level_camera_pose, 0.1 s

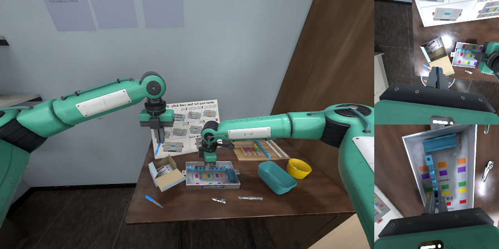R 96 488 423, 0 100 0, 1 0 -100, 9. L -103 295 388, 1 100 0, 100 -1 -4, 5. Base. Camera 1296, 0 50 86, 100 0 0
R524622356500600500501500400009 L474574347501600500600499496005 B500500500

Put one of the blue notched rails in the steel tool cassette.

R524624356500600500501500400000 L474574347501600500600499496000
